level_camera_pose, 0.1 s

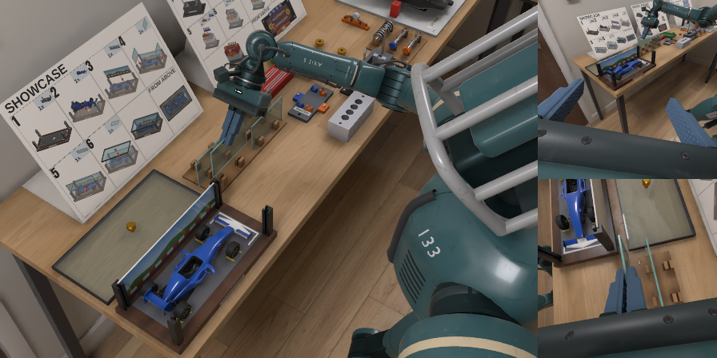R -96 985 963, -36 78 -52, -83 0 56, 2. L -6 828 228, -26 26 93, 94 30 18, 110. Base. Camera 1109, -1 76 65, 100 1 0
R476746491464578448417500556002 L499707307474526593594530518110 B500500500

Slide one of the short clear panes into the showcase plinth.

R476734490464578448418500557000
